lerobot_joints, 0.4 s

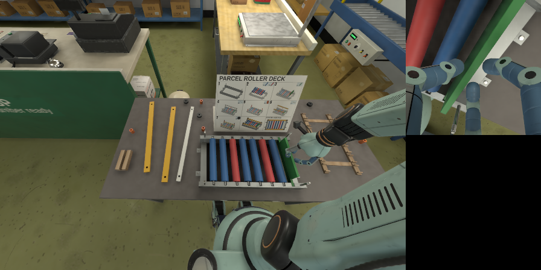R joints 36 5 133 16 39 41, 258 -170 104, 1 9 -100, 0 -100 -9, 26, tips 0 -21 146, 18 10 147, -18 10 147. Torso joints 264. Base. Head 1 60. Camera 40 211 645, 50 1 -87, 2 -100 0
{"j1.pos": 36.1, "j2.pos": 5.0, "j3.pos": 133.2, "j4.pos": 15.9, "j5.pos": 38.5, "j6.pos": 41.3, "grip.pos": 19, "thumb_x.pos": 0.0, "thumb_y.pos": -21.2, "thumb_z.pos": 146.4, "index_x.pos": 18.5, "index_y.pos": 10.4, "index_z.pos": 146.5, "middle_x.pos": -18.5, "middle_y.pos": 10.1, "middle_z.pos": 146.6, "t1.pos": 263.6, "forward.pos": 0.0, "left.pos": 0.0, "turn_left.pos": 0.0, "pan.pos": 1.0, "tilt.pos": 60.1}

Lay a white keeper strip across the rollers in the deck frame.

{"j1.pos": 36.3, "j2.pos": 2.7, "j3.pos": 132.4, "j4.pos": 14.9, "j5.pos": 41.6, "j6.pos": 42.4, "grip.pos": 19, "thumb_x.pos": 0.0, "thumb_y.pos": -21.4, "thumb_z.pos": 146.9, "index_x.pos": 18.7, "index_y.pos": 10.6, "index_z.pos": 147.2, "middle_x.pos": -19.2, "middle_y.pos": 10.6, "middle_z.pos": 147.0, "t1.pos": 263.6, "forward.pos": 0.0, "left.pos": 0.0, "turn_left.pos": 0.0, "pan.pos": 0.8, "tilt.pos": 60.1}
